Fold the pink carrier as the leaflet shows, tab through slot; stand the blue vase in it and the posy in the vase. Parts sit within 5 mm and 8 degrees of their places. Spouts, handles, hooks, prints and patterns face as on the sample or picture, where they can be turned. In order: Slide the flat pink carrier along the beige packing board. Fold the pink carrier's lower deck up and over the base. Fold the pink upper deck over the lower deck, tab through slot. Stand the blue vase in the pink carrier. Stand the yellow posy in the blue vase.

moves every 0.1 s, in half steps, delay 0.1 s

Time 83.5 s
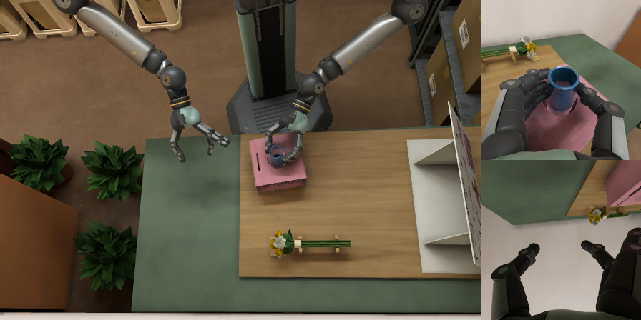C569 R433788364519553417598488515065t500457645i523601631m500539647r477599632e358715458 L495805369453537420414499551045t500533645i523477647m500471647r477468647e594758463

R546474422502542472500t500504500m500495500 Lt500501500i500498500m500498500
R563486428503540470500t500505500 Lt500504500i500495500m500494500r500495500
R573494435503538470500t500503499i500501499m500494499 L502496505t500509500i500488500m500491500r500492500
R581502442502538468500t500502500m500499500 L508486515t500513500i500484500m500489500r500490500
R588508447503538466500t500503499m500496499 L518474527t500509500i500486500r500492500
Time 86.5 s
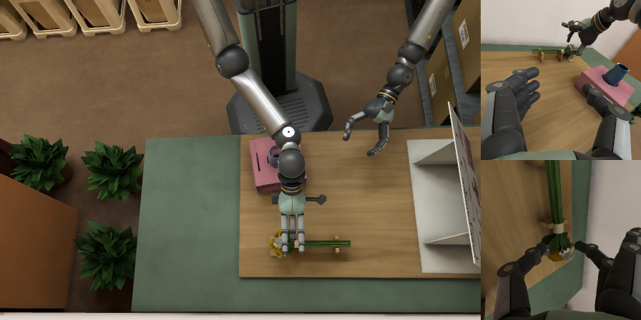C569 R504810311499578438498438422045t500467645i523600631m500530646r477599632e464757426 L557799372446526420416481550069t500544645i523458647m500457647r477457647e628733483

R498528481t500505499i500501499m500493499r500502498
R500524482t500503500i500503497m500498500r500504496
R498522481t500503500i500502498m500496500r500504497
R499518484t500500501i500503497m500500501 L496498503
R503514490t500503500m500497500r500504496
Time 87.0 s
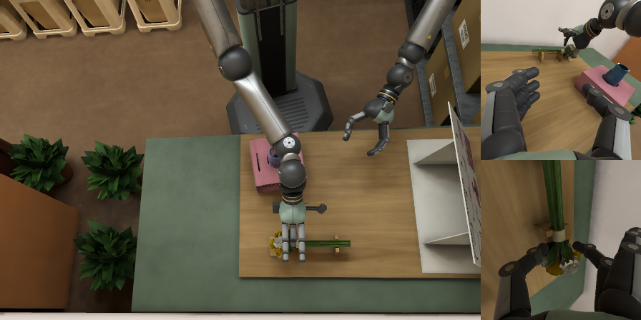C569 R504817305499578438498438422039t500470645i523599632m500527646r477599633e467752420 L557799372446526420416481550069t500544645i523458647m500457647r477457647e628733483

R506506496t500501500m500499500r500502498
R504500500t500505499i500503498m500494499r500499500
R499498502t500501500i500504496m500499500r500501499
hold
Rt500504499i500500499m500495499r500500501
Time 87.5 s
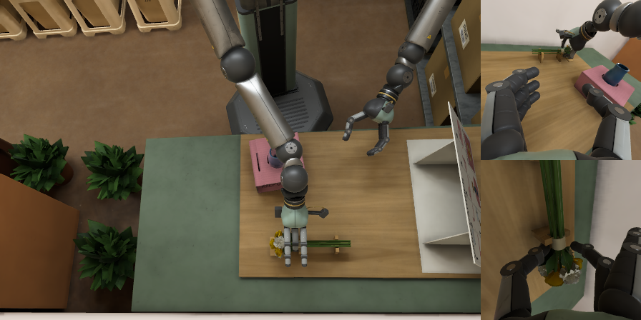C569 R506819303499578438498438422032t500473645i523600631m500523646r477601630e469748417 L557799372446526420416481550069t500544645i523458647m500457647r477457647e628733483

Rt500501500i500501499m500500501r500501500 L497498501
Rt500504500m500497500
Rt500504501m500497501
Rm500496500
Rt500504500m500496500
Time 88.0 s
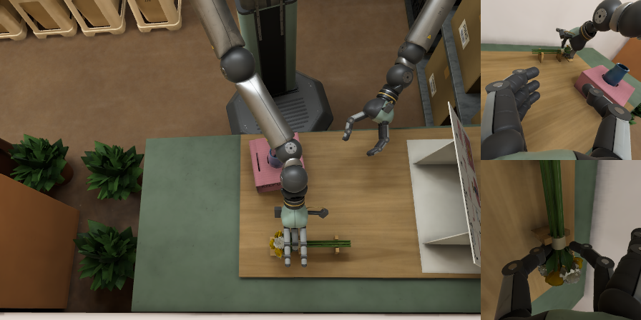C569 R505819303499578438498438422027t500476645i523602629m500520646r477602630e469748417 L557799372446526420416481550069t500544645i523458647m500457647r477457647e628733483

Rt500500499m500495500
Rt500499500m500495500
Rt500499500m500495500
Rt500501500m500499500
Rt500505499i500498502m500495498r500500499
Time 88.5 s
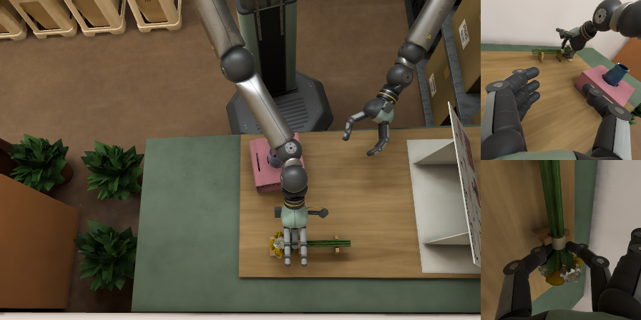C569 R505819303499578438498438422021t500476645i523602629m500515647r477601630e469748417 L557799372446526420416481550069t500544645i523458647m500457647r477457647e628733483

Rt500506498i500495504r500497503
Rt500506498i500494505m500494497r500495504
Ri500494505m500494498r500496503
Ri500494505
Ri500493505r500496503
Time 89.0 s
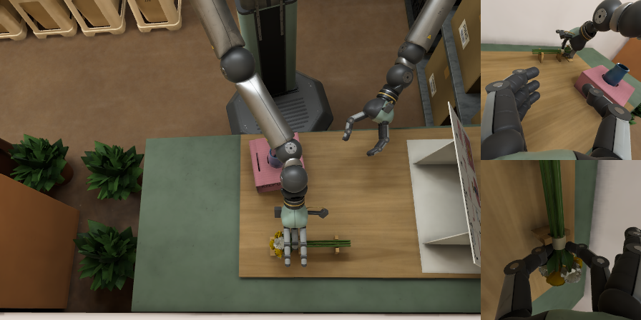C569 R505819303499578438498438422018t500478645i523596634m500514646r477596635e469748417 L557799372446526420416481550069t500544645i523458647m500457647r477457647e628733483

Ri500493505r500495503
hold
Ri500496503r500496502
Rt500504499r500496503
R498496504
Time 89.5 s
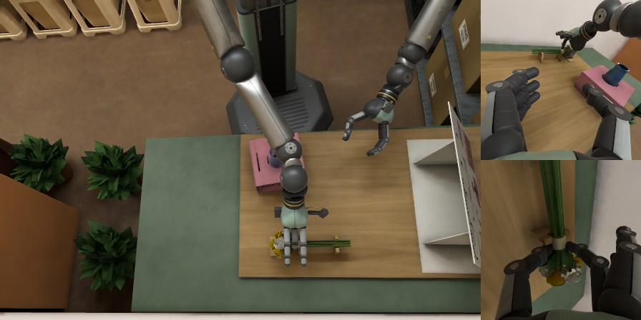C569 R505819303499578438498438422018t500478644i523589640m500515647r477589639e469749417 L557799372446526420416481550069t500544645i523458647m500457647r477457647e628733483

Ri500501499
hold
Ri500501499r500501499
Ri500499500
R496490503
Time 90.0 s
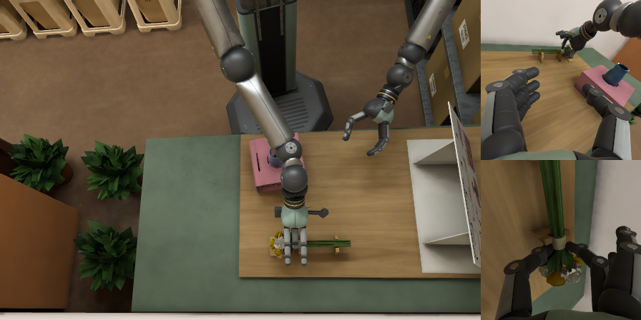C569 R505819303499578438498438422019t500478644i523588640m500515647r477587641e469749417 L557799372446526420416481550069t500544645i523458647m500457647r477457647e628733483

R496476503i500498501r500499500
R500464504495498502500
R508458511485496504500
R514454518475492506500t500505499m500493497
R515452525470490508500t500506499i500498501m500491497r500498501
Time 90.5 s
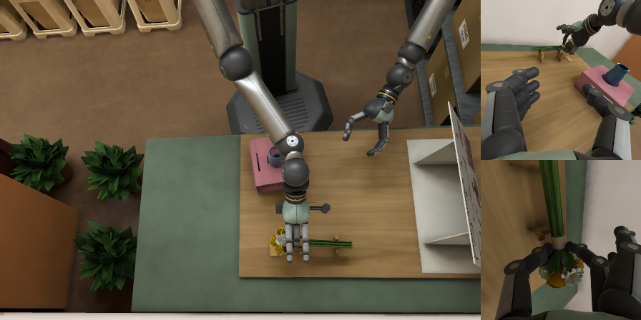C569 R507812304499574432501432426018t500478645i523586641m500514646r477586641e467752421 L557799372446526420416481550069t500544645i523458647m500457647r477457647e628733483

R514452527468490511500t500507498i500496502m500490496r500495503
R514452527467490513500t500508498i500494503m500489496r500494503
R514450527465490512500t500509497i500494503m500487495r500494503
R510450529467492513500m500486494e472520517
R507448532468492516500t500509497r500497501e474514512
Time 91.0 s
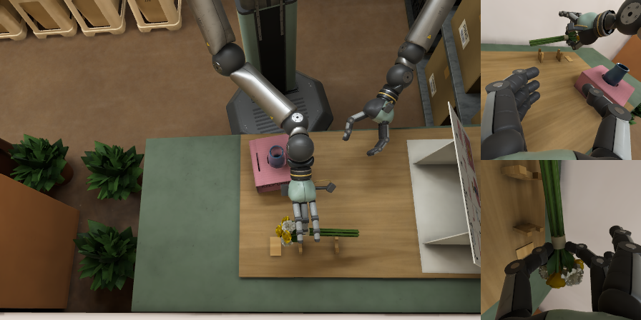C569 R511798311500550413516414451017t500479645i523580644m500514646r477580644e460762431 L557799372446526420416481550069t500544645i523458647m500457647r477457647e628733483

R502446532469494518500i500498501r500498501e479512512
R500444531469494518500
R499444535470494521500
R494442535472496522500
R491442538471496524500
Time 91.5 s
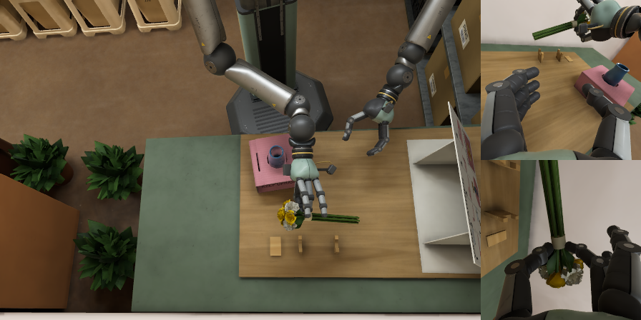C569 R512782319499523403535409478017t500479645i523578645m500513646r477578645e453766435 L557799372446526420416481550069t500544645i523458647m500457647r477457647e628734483

R488444539474496525500
R487442540476496526500
R484442541477496529500
R479444543479498530500
R478444545481498531500e458498495
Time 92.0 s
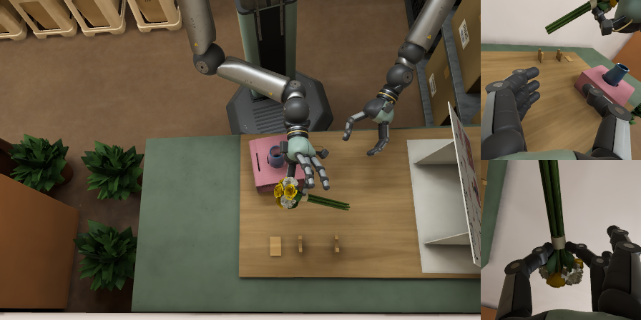C569 R509767330500500400558418500017t500479645i523578645m500513646r477578645e444768437 L557799372446526420416481550069t500544645i523458647m500457647r477457647e628734483

R477448547483496532500e453498500
R475450548486496533500e454506518
R473452551488494534500e451506523
R471452551490494535500
R470458552492494536500
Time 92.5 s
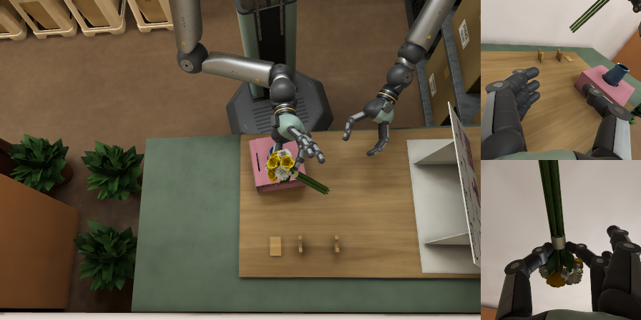C569 R503753343507488401580441512017t500479645i523578645m500513646r477578645e431768440 L557799372446526420416481550069t500544645i523458647m500457647r477457647e628734483

R469466554494494535500e444502529
R471472555497492534500e445502536
R472478558499490535500
R475486561499490535500
R478500560501490534500
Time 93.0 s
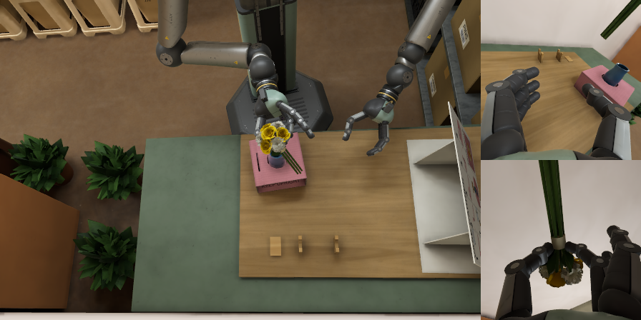C569 R496745358519490402593471521017t500479645i523578645m500513646r477578645e414768446 L557799372446526420416481550069t500544645i523458647m500457647r477457647e628734483

R484512557504488533500
R491520551505488531500
R496526545506488529500
R499520530505490522500
R499510515
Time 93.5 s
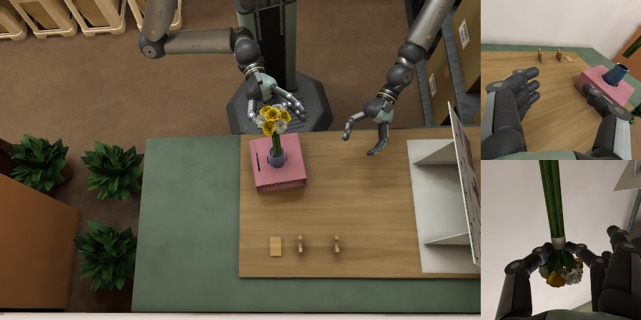C569 R493750371531501405595498531017t500479645i523578645m500513646r477578645e401764452 L557799372446526420416481550069t500544645i523458647m500457647r477457647e628734483

hold
R499498502500500500500
hold
R497498501
hold
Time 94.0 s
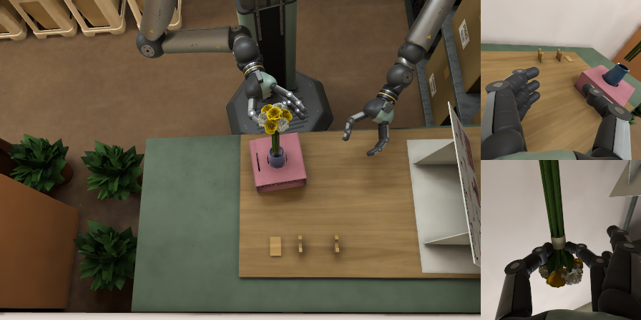C569 R494751372532503405595500532017t500479645i523578645m500513646r477578645e399763452 L557799372446526420416481550069t500544645i523458647m500457647r477457647e628734483

R497500501
R497508501505500498500
R496518503508500497500
R498528504505500498500e497496496
R499534502503500499500
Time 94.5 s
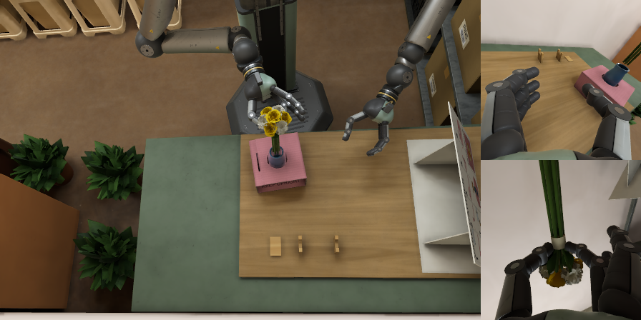C569 R493754372532506405595498532017t500479645i523578645m500513646r477578645e399763453 L557799372446526420416481550069t500544645i523458647m500457647r477457647e628734483

R497544501
R496558503
R499564502t500508498m500489496
R499566502t500505499m500494498
R499566502t500504499i500503499m500495498r500503499
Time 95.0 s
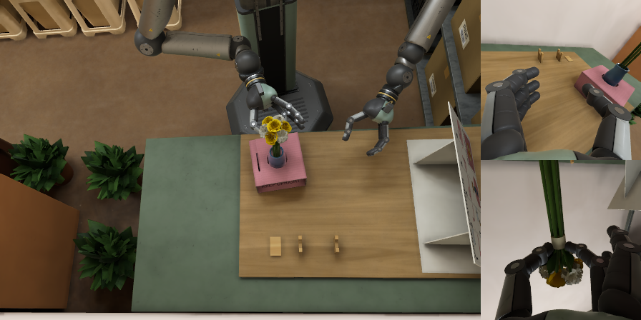C569 R494769372532506405595497532017t500479645i523578645m500514646r477578645e398763454 L557799372446526420416481550069t500544645i523458647m500457647r477457647e628734483

R497568501i500505498r500505498
R497562501i500506497r500506497e509506500
R496556503e510506498
R499544502
R499534502i500502499r500502499
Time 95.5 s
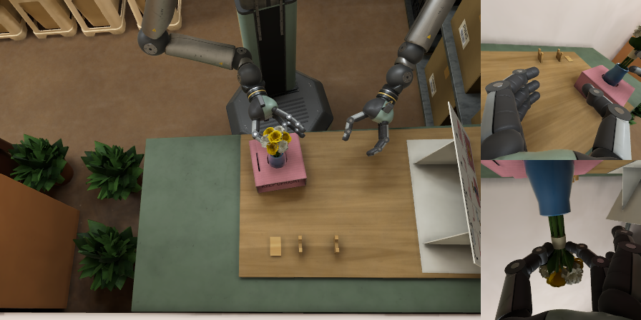C569 R493786372532506405595497532018t500479645i523584642m500514646r477584642e400764456 L557799372446526420416481550069t500544645i523458647m500457647r477457647e628734483

R497524501
R497516501
R499506502
hold
hold
Rt500502499m500497499
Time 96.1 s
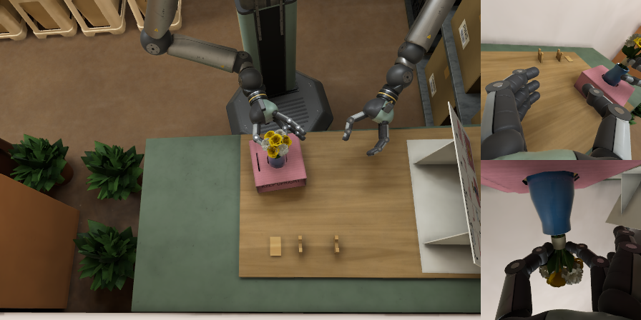C569 R494791372532506405595497532019t500479645i523586641m500515647r477586641e402765456 L557799372446526420416481550069t500544645i523458647m500457647r477457647e628734483

Rt500500501m500500501
Rt500499500m500501500
Rt500499500
Rt500499499m500501499
Rt500498500m500501500
Rt500495500i500501499m500505500r500501499
Rt500492500i500509494m500510500r500509494
Rt500490500i500512492m500513500r500512492
Rt500493500i500512492r500513491
Rt500497500i500509493
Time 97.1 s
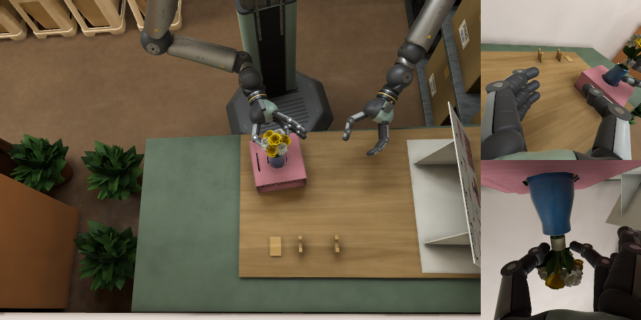C569 R494791372532507405595497532035t500471645i523593637m500524647r477592637e402765456 L557799372446526420416481550069t500544645i523458647m500457647r477457647e628734483

Rr500506495
R496500509i500503498
R491500522i500504497
R487500536i500503497
R483498545
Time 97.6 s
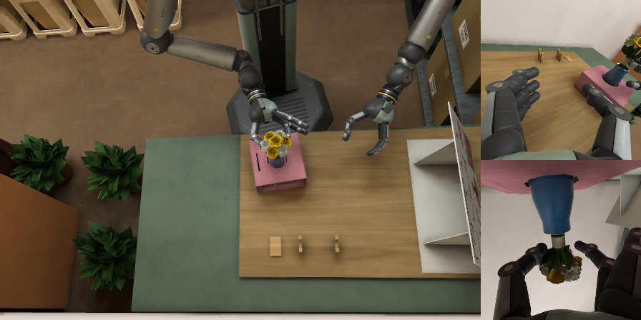C569 R493791374532507405595497532044t500468645i523601630m500530647r477602630e401765458 L557799372446526420416481550069t500544645i523458647m500457647r477457647e628734483

R480496555i500501499
R479492563i500503497
R477490567
R475488570
R480490555
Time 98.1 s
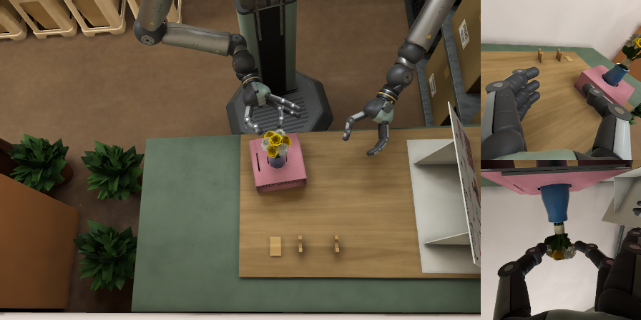C569 R488790389532507405595497532044t500468645i523601631m500530647r477602629e395763466 L557799372446526420416481550069t500544645i523458647m500457647r477457647e628734483

R492494525
R497498505
hold
hold
hold
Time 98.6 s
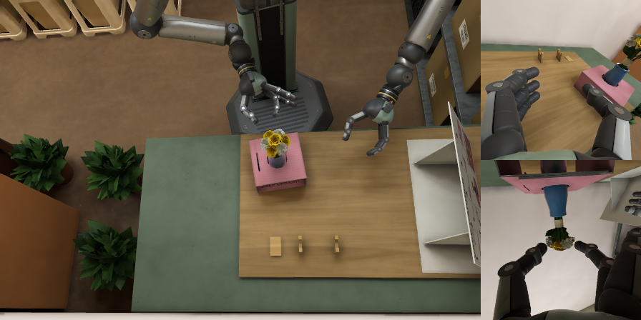C569 R485789396532507405595497532044t500468645i523601631m500530647r477602629e393762470 L557799372446526420416481550069t500544645i523458647m500457647r477457647e628734483

hold
R501500503
hold
hold
hold
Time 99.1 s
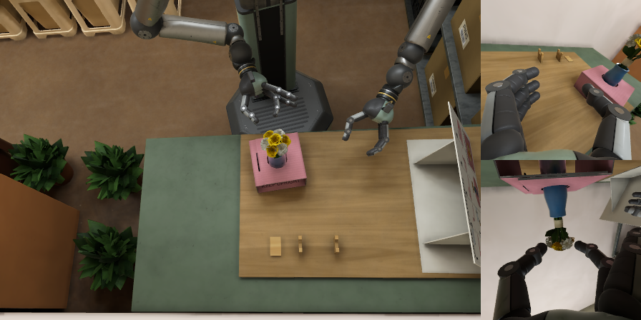C569 R486789396532507405595497532044t500468645i523601631m500530647r477602629e393763470 L557799372446526420416481550069t500544645i523458647m500457647r477457647e628734483

hold
hold
hold
hold
hold
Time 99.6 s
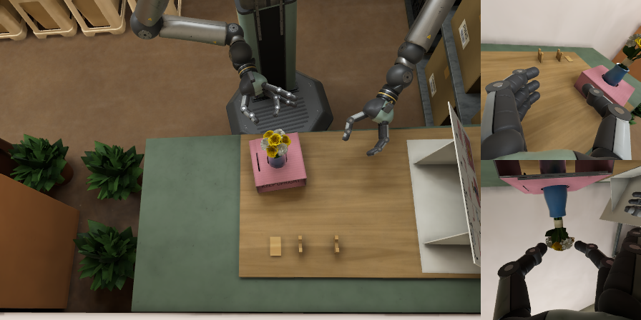C569 R486789396532507405595497532044t500468645i523601631m500530647r477602629e393763470 L557799372446526420416481550069t500544645i523458647m500457647r477457647e628734483

hold
hold
hold
hold
hold
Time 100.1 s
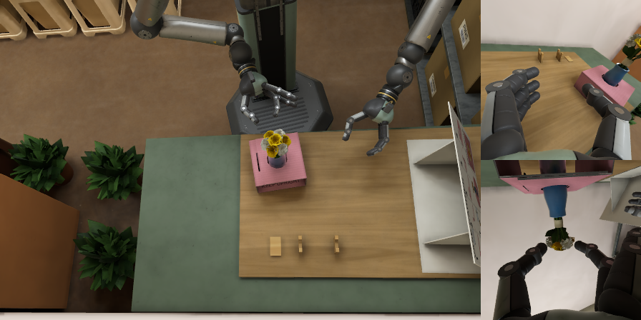C569 R486789396532507405595497532044t500468645i523601631m500530647r477602629e393763470 L557799372446526420416481550069t500544645i523458647m500457647r477457647e628734483

hold
hold
hold
hold
hold
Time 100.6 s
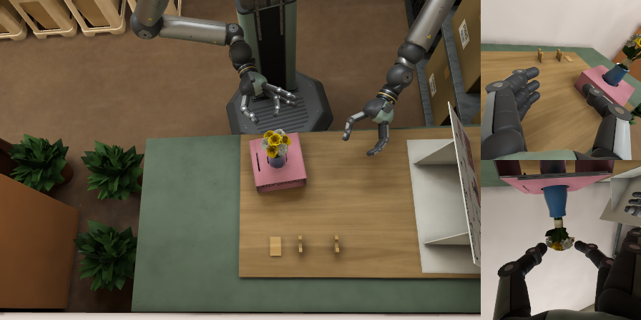C569 R486789396532507405595497532044t500468645i523601631m500530647r477602629e393763470 L557799372446526420416481550069t500544645i523458647m500457647r477457647e628734483

done
